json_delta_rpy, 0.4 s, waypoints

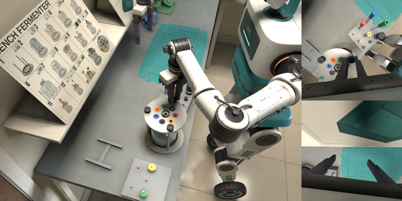R 550 -240 232, 0 0 -100, -39 -92 0, 128. L 415 144 195, 0 0 -100, -82 -58 0, 24. Base. Camera 501 791 973, 1 -63 -77, -100 -2 0

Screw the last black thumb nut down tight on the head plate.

{"right": {"position": {"x": 0.3, "y": 0.1, "z": 0.1}}, "left": {"position": {"x": 1.0, "y": 0.3, "z": -0.1}, "rotation": {"roll": 0.0, "pitch": 0.0, "yaw": 27.2}, "grip": 0.32}, "base": {"forward": 0.2, "left": -0.2, "turn_left": 0.0}}
